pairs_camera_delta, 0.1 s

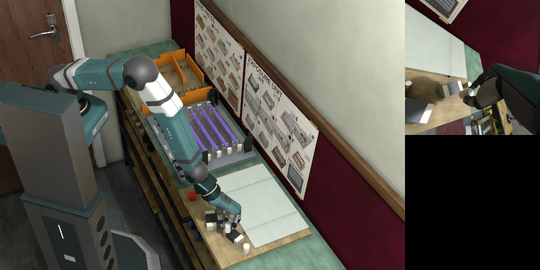R 83 299 1592, -5 84 55, 96 18 -20, 7, tips 15 32 124, 15 63 125, 7 45 63. Base. Camera 2225, 0 -73 -68

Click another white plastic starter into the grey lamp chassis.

position x=-22 y=-34 z=+35 rotation rx=+0.0 ry=-2.5 rz=-1.7 grip=-7 thumb thumb_x=+1 thumb_y=+9 thumb_z=-2 index index_x=+2 index_y=-9 index_z=-3 middle middle_x=+0 middle_y=+0 middle_z=+0 | base forward=+0 left=+0 turn_left=+0.0
